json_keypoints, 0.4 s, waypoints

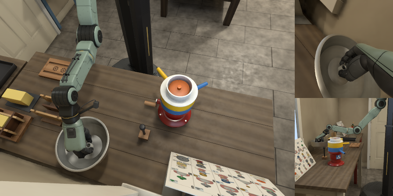R 590 534 92, 1 1 -100, 65 76 2, 16, tips 20 37 148, 31 72 150, 7 72 150, -13 52 68. Base. Camera 476 863 847, -27 -38 -88, -74 67 -6
{"arm": {"points": [589.0, 532.1, 212.0, 578.9, 520.3, 91.7, 602.0, 547.4, 92.4], "thumb": [19.6, 37.2, 148.2], "index": [30.8, 71.6, 149.8], "middle": [7.5, 72.3, 150.0], "ring": [-13.4, 51.9, 67.8]}, "base": [0.0, 0.0, 0.000]}

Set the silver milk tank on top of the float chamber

{"arm": {"points": [588.4, 531.9, 253.1, 583.3, 526.0, 132.9, 596.6, 541.6, 133.3], "thumb": [21.6, 59.9, 140.0], "index": [28.7, 59.7, 145.7], "middle": [7.1, 60.7, 144.8], "ring": [-13.4, 52.0, 67.9]}}
